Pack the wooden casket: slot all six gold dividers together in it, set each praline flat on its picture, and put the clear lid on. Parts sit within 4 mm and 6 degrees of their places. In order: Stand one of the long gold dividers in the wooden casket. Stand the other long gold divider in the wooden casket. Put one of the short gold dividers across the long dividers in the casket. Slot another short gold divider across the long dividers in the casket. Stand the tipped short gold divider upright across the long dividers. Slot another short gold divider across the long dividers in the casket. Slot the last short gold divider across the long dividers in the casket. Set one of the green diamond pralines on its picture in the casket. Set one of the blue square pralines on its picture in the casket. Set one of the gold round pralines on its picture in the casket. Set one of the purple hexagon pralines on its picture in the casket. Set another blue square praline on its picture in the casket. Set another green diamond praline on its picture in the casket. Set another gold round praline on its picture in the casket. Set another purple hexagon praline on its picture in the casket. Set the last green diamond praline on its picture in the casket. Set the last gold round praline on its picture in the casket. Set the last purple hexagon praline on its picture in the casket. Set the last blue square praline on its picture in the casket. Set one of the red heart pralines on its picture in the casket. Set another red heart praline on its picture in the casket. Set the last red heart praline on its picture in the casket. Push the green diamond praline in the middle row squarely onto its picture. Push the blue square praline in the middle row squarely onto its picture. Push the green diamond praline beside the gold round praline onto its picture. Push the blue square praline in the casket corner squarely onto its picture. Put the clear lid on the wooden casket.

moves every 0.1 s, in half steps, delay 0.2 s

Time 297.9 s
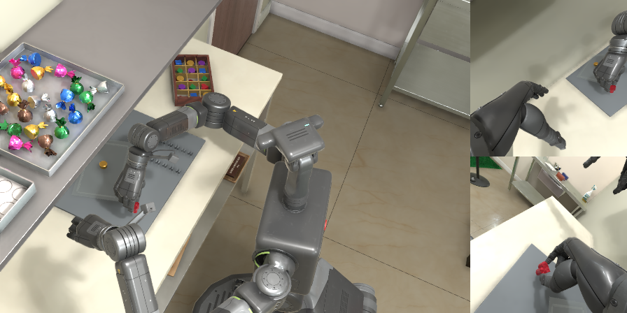C551 R469851483499600498466498406013t515527624i516565626m507544569r490541561l479540555e529822563 L453808424499598518582511444096t515512623i521394624m504394625r487393622l472396602e500812347

R524500586500542500500
R524500588500542500500t500505499i500495499r500501499
R524498588500542500500m500500499r500501498l500500499
R524498586500542498500t501506499i501494498e571488546
R524498588500544498500m500500498l500501499
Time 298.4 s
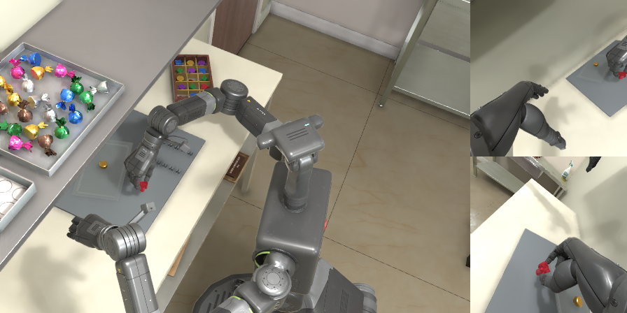C551 R474851503498600498436497423013t515527624i515565626m507544569r490541561l479540555e545821577 L453808424499598518582511444096t515512623i521394624m504394625r487393622l472396602e500812347

R524498588500544500500
R524498588500544500500
R524498588500542500500
R524498586500542500500
R524498586502542500500
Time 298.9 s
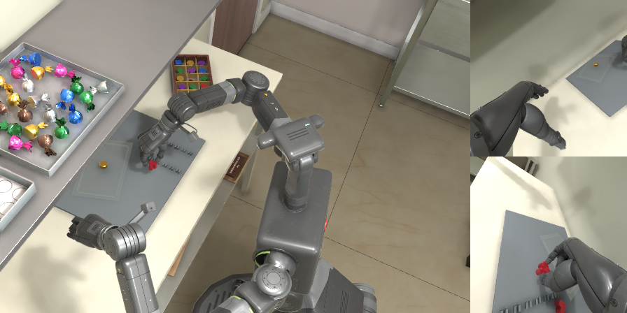C551 R479850525498600498412497452013t515527624i516564625m507544567r490542560l478541554e563819585 L453808424499598518582511444096t515512623i521394624m504394625r487393622l472396602e500812347

R524498586502544500500
R522498584500542500500
R522498586500542500500
R524498586500542500500
R524498586500544500500
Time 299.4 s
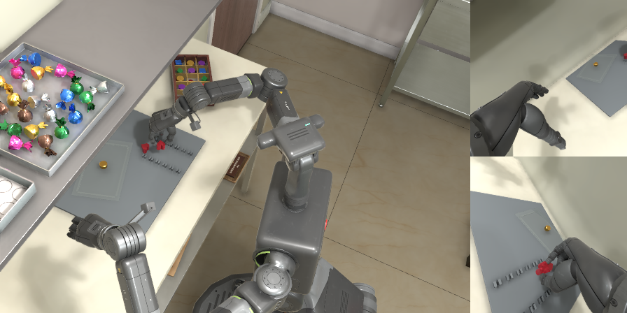C551 R485851547497600499401497486013t515527624i516564625m507544567r490542560l478541554e578819589 L453808424499598518582511444096t515512623i521394624m504394625r487393622l472396602e500812347

R524498586500544498500
R524498586502542500500
R524498586502542500500
R524498586502542500500
R522498584500544500500
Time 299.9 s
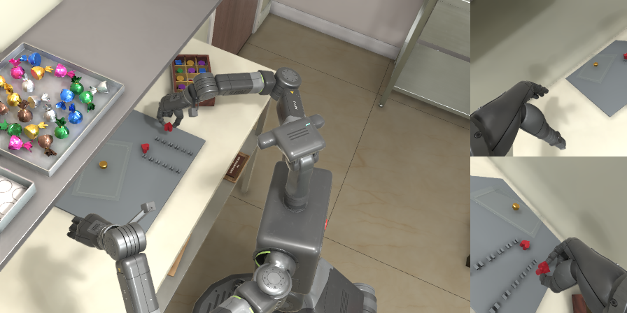C551 R490851568498600500403498523013t515527624i516564625m507544567r490542560l478541554e589818590 L453808425499598518582511444096t515512623i521394624m504394625r487393622l472396602e500812347

R524498586500544500500
R522498586500542500500
R524496586502542500500
R524498584502542500500
R524498584500542500500
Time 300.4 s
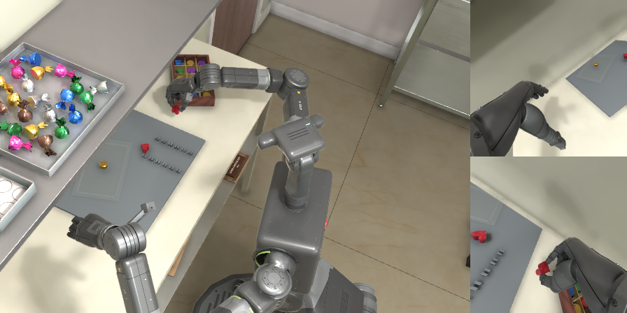C551 R496851590498600500417498556013t515527624i516564625m507544567r490542560l478541554e594817590 L453808425499598518582511444096t515512623i521394624m504394625r487393622l472396602e500812347

R522498586500544500500
R522496586500544500500e496492502
R522496584502544500500
R524496584502542500500
R524498584502544498500
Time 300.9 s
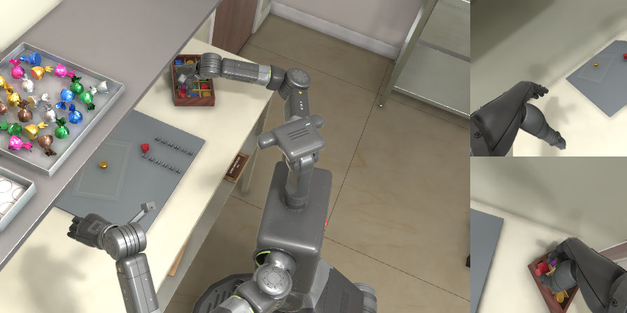C551 R501851611498600501443498582013t515527624i516564625m507544567r490542560l478541554e594816590 L453808425499598518582511444096t515512623i521394624m504394625r487393622l472396602e500813347

R524500584500544500500
R522504580500542500500
R521514572502536500500
R515520557502528500500
R512520539502520500500
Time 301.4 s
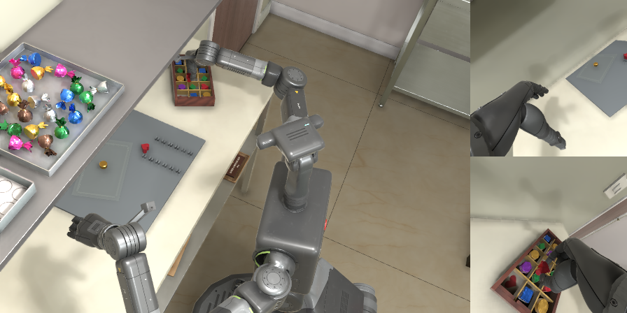C551 R506852632499600501476499597013t515527624i516564625m507544567r490542560l478541554e589817590 L453808425499598518582511444096t515512623i521394624m504394625r487393622l472396602e500812347

R506514520
R505506508502504500500
hold
hold
hold
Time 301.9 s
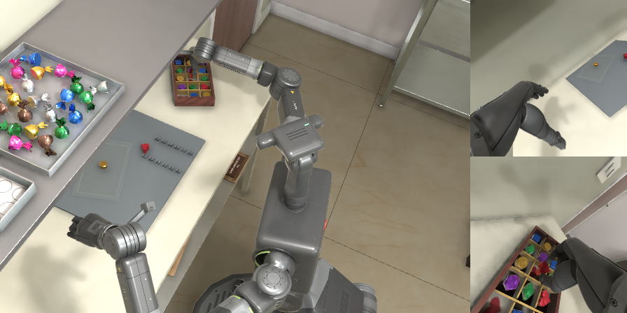C551 R508856640500600502488498599013t515527624i516564625m507544567r490542560l478541554e587818590 L453808425499598518582511444096t515512623i521394624m504394625r487393622l472396602e500812347

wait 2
R499496494
R499494492
Rt501507499r500500499l501500499
hold
Ri500495499
hold
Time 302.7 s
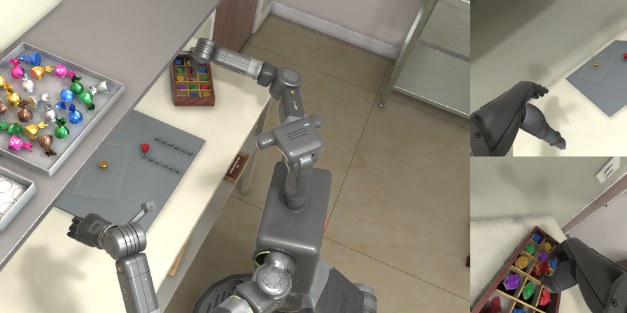C551 R508856639500600502488498599012t515527624i516565625m507544567r490542559l478541554e587818590 L453808425499598518582511444096t515512623i521394624m504394625r487393622l472396602e500812347

hold
hold
hold
hold
R500506498
R498516500
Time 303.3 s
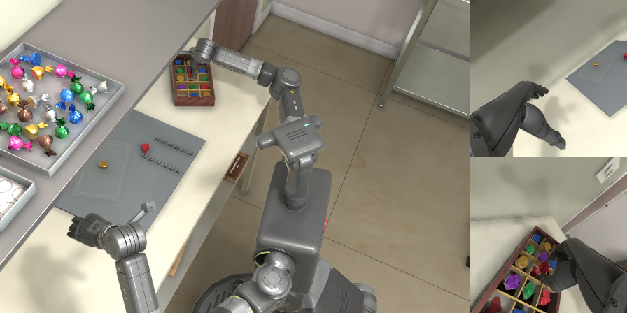C551 R508856639500600502488498599012t516528624i515565625m507544566r490541559l479541553e587818590 L453808425499598518582511444096t515512623i521394624m504394625r487393622l472396602e500812347

R498524500t500505499
R500524498
R502518498
R502510498
hold
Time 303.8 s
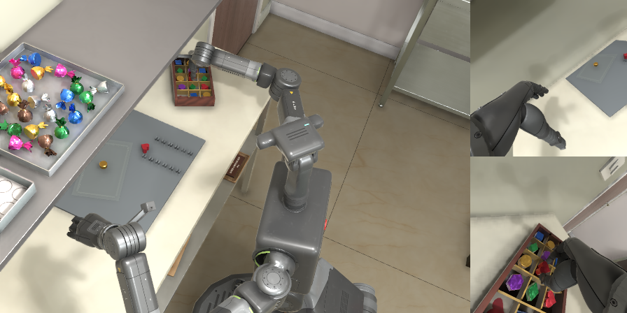C551 R507861639500600502488498599012t515527624i515565625m507544566r490541559l479541553e587819590 L453808425499598518582511444096t515512623i521394624m504394625r487393622l472396602e500812347

hold
hold
Rt500504499i501495499
Rt500501500i500498500
Rt500499500i500501500
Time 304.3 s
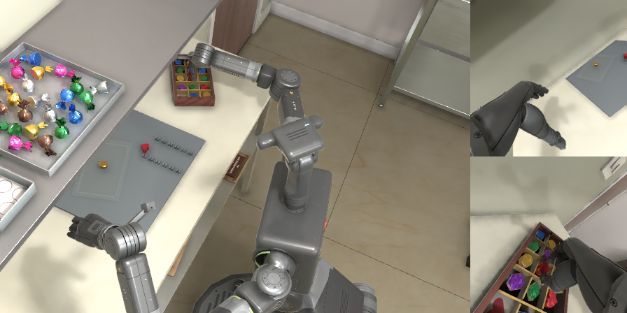C551 R507862639500600502488498599012t515528624i515565625m507544566r490541559l479541553e587819590 L453808425499598518582511444096t515512623i521394624m504394625r487393622l472396602e500812347

Rt500498500i500501500
Rt500498500i500502500
Rt500497500i500502500
Rt500496500i500502499
hold
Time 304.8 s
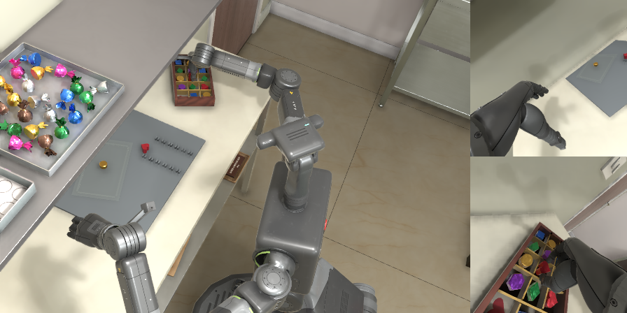C551 R507862639500600502488498599015t515526624i515568626m507544566r490541559l479541553e587819590 L453808425499598518582511444096t515512623i521394624m504394625r487393622l472396602e500812347

Rt501496500i500501500
hold
hold
R502496498500500502500t500500501m500500503r500500502l500500502
Rt499501500m500500504
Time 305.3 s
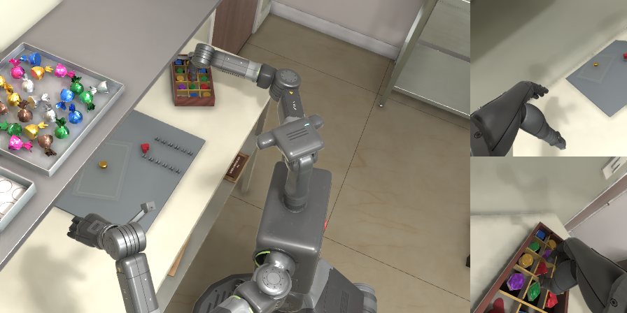C551 R507862639500600502488498599020t516522624i515570625m507544566r490541559l479541553e587819590 L453808425499598518582511444096t515512623i521394624m504394625r487393622l472396602e500812347

R502494498m500500505l500500503
R502490498m500500502r500500502
R502480496500498500500m500500502
R497468488500494500500m499500502r500500502l500500502
R489454467500482500500r500500502
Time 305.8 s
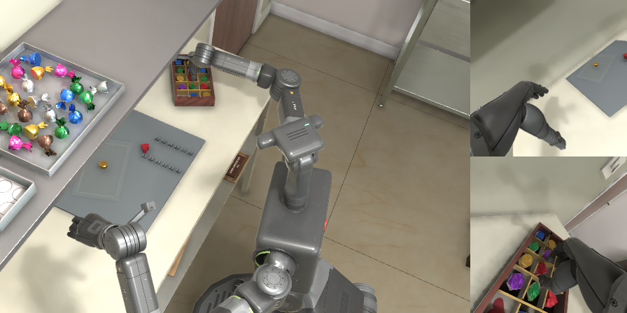C551 R507860639499600502487498599019t515523624i515570625m507544571r490541562l478541556e587819590 L453808425499598518582511444096t515512623i521394624m504394625r487393622l472396602e500812347

R478448440500466500500m500500502r500500502
R465458407500446500500r500500502l500499501
R453478382500430500500
R447492366500422500500r500499501
R445496361500418500500r500499501l501499501e502496500
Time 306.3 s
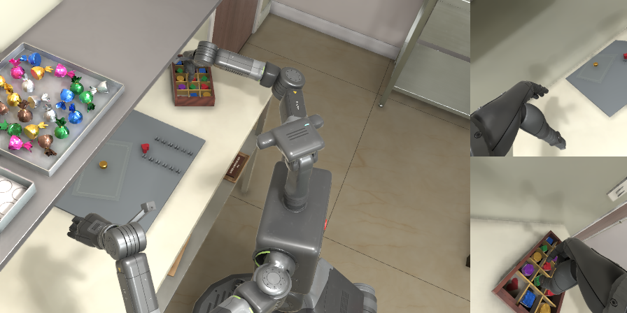C551 R501852623499600502455498589019t515523624i515570625m507543574r490541565l478540558e590818590 L453808425499598518582511444096t515512623i521394624m504394625r487393622l472396602e500812347

R443496359500416500500e494492501
R443496359498416500500e480496500
R445498359498418500500
R442496357498416502500
R443500359500416502500
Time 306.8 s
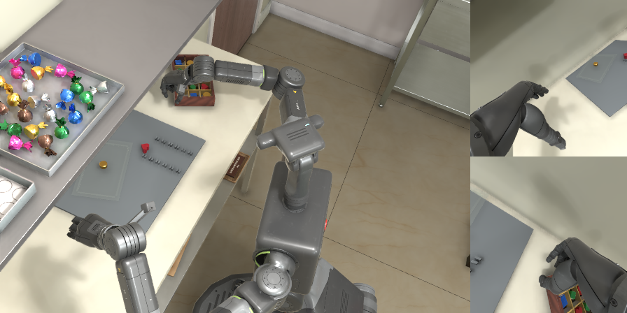C551 R487851589498600501408498540019t515523624i515570625m507543574r490540566l479539559e587817590 L453808425499598518582511444096t515512623i521394624m504394625r487393622l472396602e500812347

R445504363500418500500
R450516374498426500500
R455528390498434500500
R468532419498452502500e449512487
R481524448500470502500
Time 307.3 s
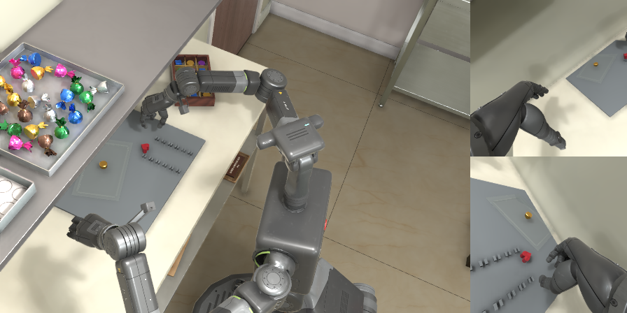C551 R473855557498600499403498475019t515523624i515570625m507543574r490540566l479539559e571821588 L453808425499598518582511444096t515512623i521394624m504394625r487393622l472396602e500812347

R494512476500486500500
hold
hold
hold
hold
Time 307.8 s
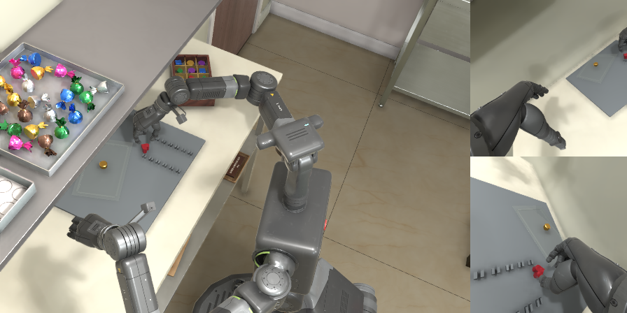C551 R471858550498600499408498461019t515523624i515570625m507543574r490540566l479539559e566822586 L453808424499598518582511444096t515512623i521394624m504394625r487393622l472396602e500812347

hold
R502500502
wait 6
R502508498
R504520498
R504530498
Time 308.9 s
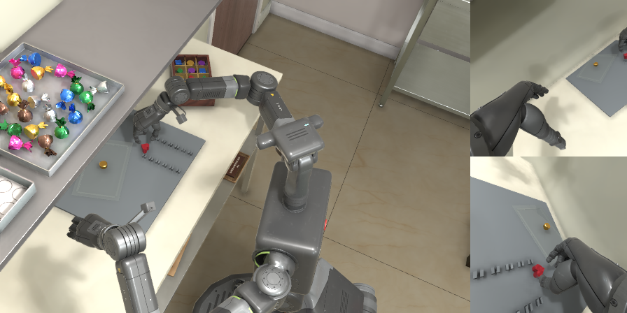C551 R471859550498600499408498462019t515523624i515570625m507543574r490540566l479539559e566822586 L453808424499598518582511444096t515512623i521394624m504394625r487393622l472396602e500812347

R502528498
R502520500
R502512500
R502504500
hold
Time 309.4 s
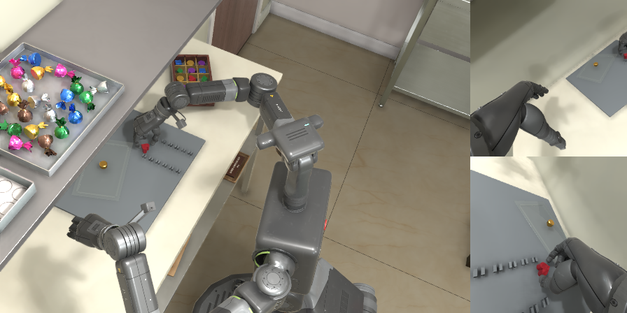C551 R471865550498600499408498461019t515523624i515570625m507543574r490540566l479539559e567824586 L453808425499598518582511444096t515512623i521394624m504394625r487393622l472396602e500812347

hold
Rt500502500i500497500
Rt500504500i500495500
Ri500495500
Rt500504500i500495500
Rt500503500i500494500
Rt500501500i500497499
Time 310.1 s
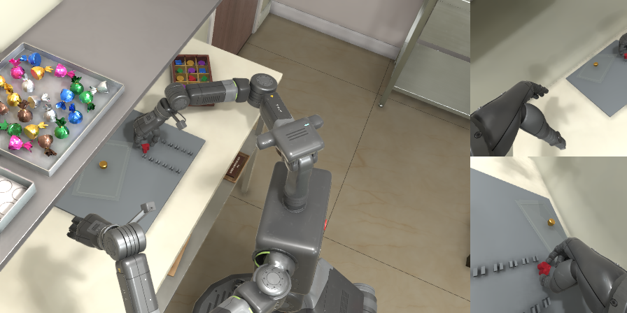C551 R471865550498600499408498462013t515526624i515566626m507543574r490540566l479539559e567824586 L453808424499598518582511444096t515512623i521394624m504394625r487393622l472396602e500812347

Rt501504499i501494498m500500498r500500498l500500498
Rt501505499i501495498m500500497r500500497
Rt501508499i501494499l501500497
Rm500500497r500500497
Rt500507499m500500497r500500497l501501498
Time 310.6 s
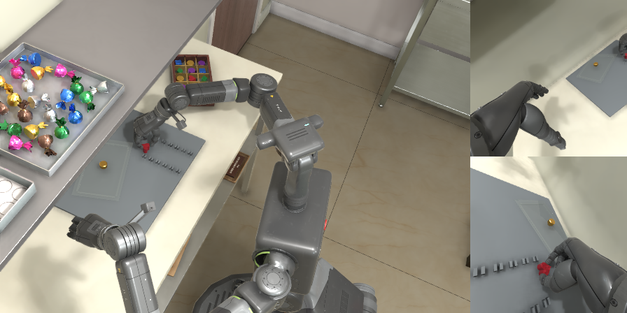C551 R471865550498600499408498462012t515527624i515563625m507544571r490540563l479539557e567824586 L453808424499598518582511444096t515512623i521394624m504394625r487393622l472396602e500812347

Rm500500497l500501498
R502496500
R502484500m500500498r500501498l500501498
R502468500
R502446500
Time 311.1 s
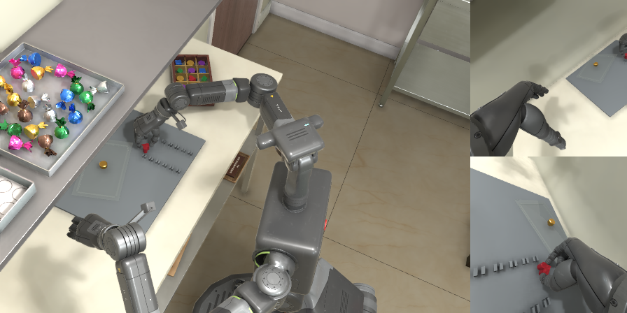C551 R471865550498600499408498461011t515528625i515564626m507544568r490540560l479540554e567824586 L453808424499598518582511444096t515512623i521394624m504394625r487393622l472396602e500812347

R504434502500504500500
R505442510500512500500
R510462517502520500500
R513482527502530498500
R515492533500538498500
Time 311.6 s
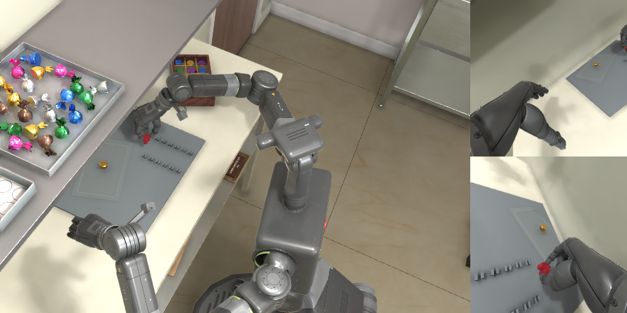C551 R472852553498600500405498470011t515528625i515564626m507544567r490541559l479541553e567820587 L453808424499598518582511444096t515512623i521394624m504394625r487393622l472396602e500812347

R516498537500542496500
R517498537500542496500
R517498537502542496500e516488504
R517498537502542498500
R517496537500544498500
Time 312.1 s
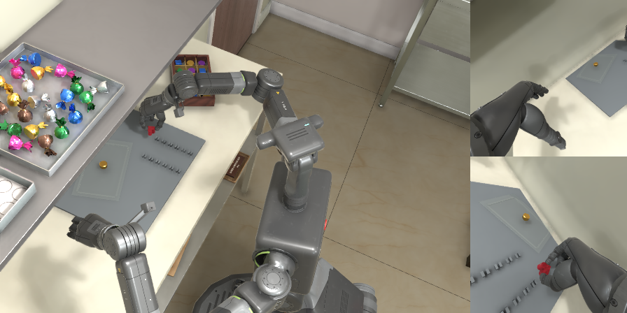C551 R475852561501600500400501502011t515528625i515564626m507544567r490541559l479541553e572819588 L453808425499598518582511444096t515512623i521394624m504394625r487393622l472396602e500812347

R517496537500544496500
R517498537500542496500
R516498537500542496500
R517498537498542498500
R517496537498542498500
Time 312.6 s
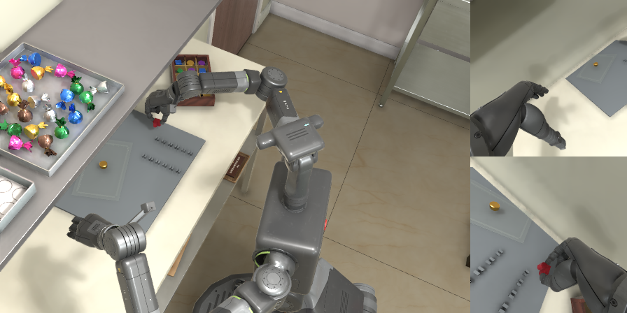C551 R480852571503600498409504541011t515528625i515564626m507544567r490541559l479541553e574818589 L453808425499598518582511444096t515512623i521394624m504394625r487393622l472396602e500812347

R518498539500542498500
R518498539500544496500
R516498539498542496500
R517498537498542498500
R517498537498542498500
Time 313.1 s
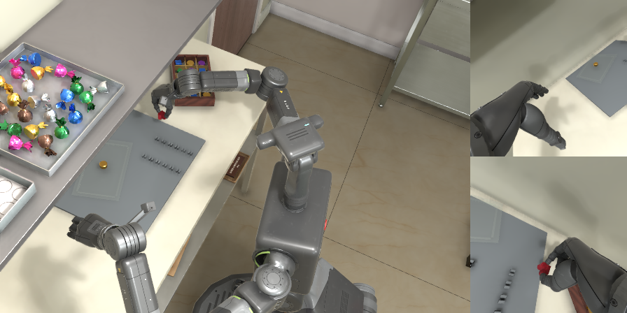C551 R483852580504600495427506569011t515528625i515564626m507544567r490541559l479541553e574817589 L453808425499598518582511444096t515512623i521394624m504394625r487393622l472396602e500812347

R519498536498544498500e494492499
R518496539498544498500
R518496539498542498500
R517498537498542498500
R517498537498542498500
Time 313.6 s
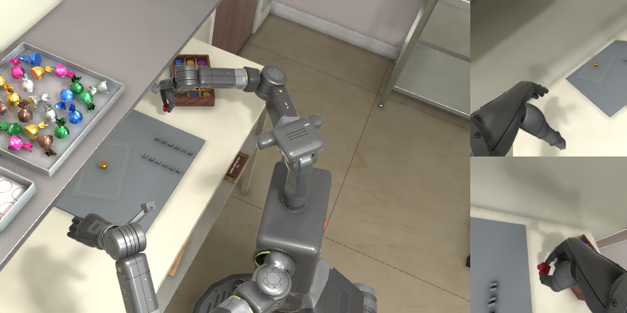C551 R487852589503600492457509590011t515528625i515564626m507544567r490541559l479541553e573816588 L453808425499598518582511444096t515512623i521394624m504394625r487393622l472396602e500812347

R517498537498544498500
R518498539498544498500
R519498536496542498500
R519498536496542498500
R520498538498544500500
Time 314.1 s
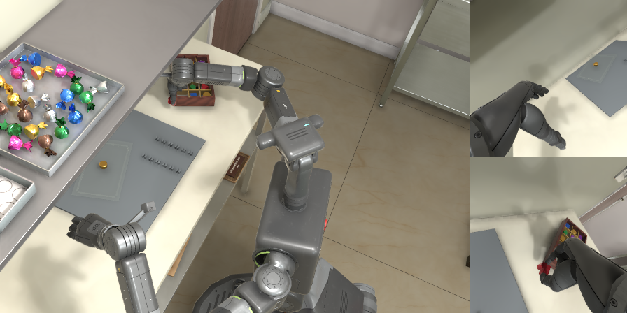C551 R491852598500599488492512599011t515528625i515564626m507544567r490541559l479541553e570817588 L453808425499598518582511444096t515512623i521394624m504394625r487393622l472396602e500812347

R517498537498542500500
R518498539498542500500e490494497
R517498537496542500500
R519496536498544502500
R519498534498542502500
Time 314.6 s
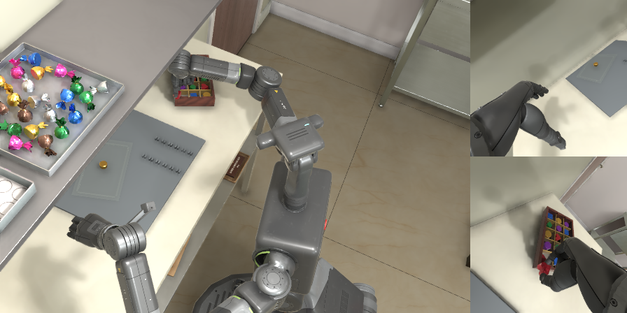C551 R495852608496599486528515595011t515528625i515564626m507544567r490541559l479541553e568816587 L453808425499598518582511444096t515512623i521394624m504394625r487393622l472396602e500812347

R517506533498538500500t502506498
R515512529498534500500
R512516521500526500500
R507514513500516502500
R504508504
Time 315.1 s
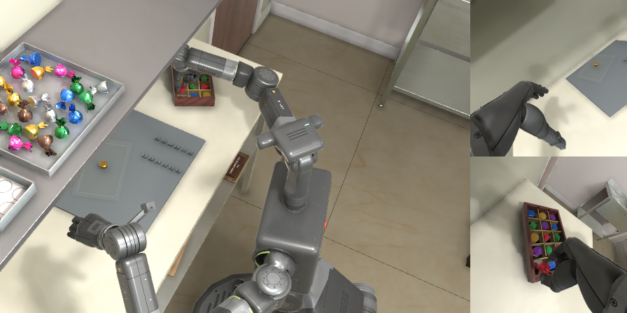C551 R499854616490599486556517581011t516528624i515564626m507544567r490541559l479541553e565817586 L453808425499598518582511444096t515512623i521394624m504394625r487393622l472396602e500812347

R502500500500502500500
hold
hold
hold
hold
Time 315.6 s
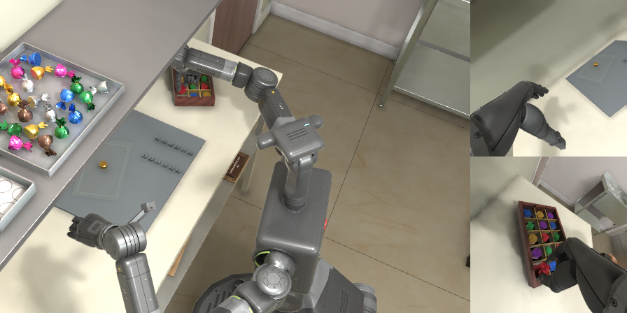C551 R499856616490599486558517580011t516528624i515564626m507544567r490541559l479541553e565817586 L453808425499598518582511444096t515512623i521394624m504394625r487393622l472396602e500812347

Rt500506499
hold
hold
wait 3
R502506498
R504514498
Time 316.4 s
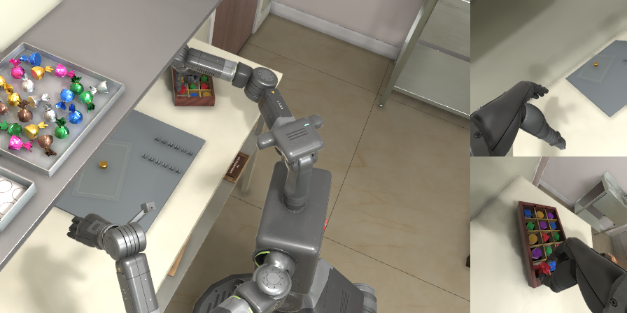C551 R499856616490599486558517580011t516528624i515564626m507544567r490541559l479541553e565817586 L453808425499598518582511444096t515512623i521394624m504394625r487393622l472396602e500812347

R504520498498500500500
R502520498
R502516498
R502508498
R502502498
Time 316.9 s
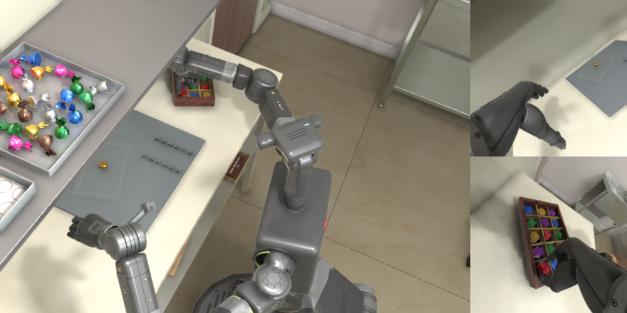C551 R499860616490598486558518580011t516528624i515564626m507544567r490541559l479541553e566819586 L453808425499598518582511444096t515512623i521394624m504394625r487393622l472396602e500812347

hold
hold
hold
Rt500503499i501497499
Rt501500500i500499500
Rt500499500i500501500
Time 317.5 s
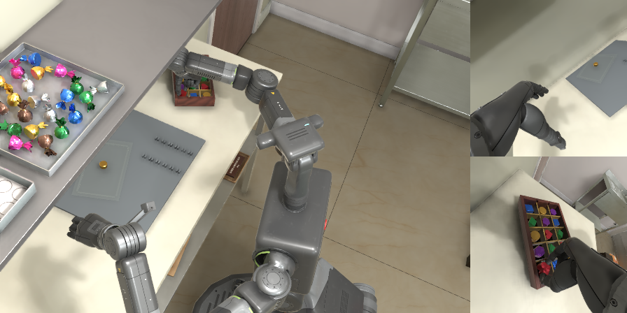C551 R499861616490598486558518580011t515528624i515564626m507544567r490541559l479541553e566819586 L453808425499598518582511444096t515512623i521394624m504394625r487393622l472396602e500812347

Rt500498500i499502500
Rt500497500i500502500
Rt500496500i500502500
Rt500496500i500502500
Rt501495501
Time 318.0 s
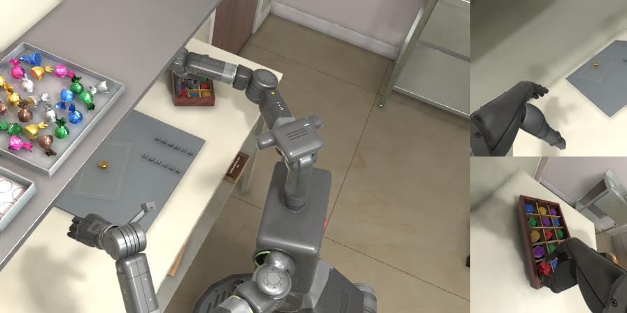C551 R499861616490598486558518580014t515526624i515567626m507544567r490541559l479541553e566819586 L453808425499598518582511444096t515512623i521394624m504394625r487393622l472396602e500812347

hold
Rt501495501
hold
Rt502495501
R500496498t502494501
R500494498
R500492498502502500500t501496500
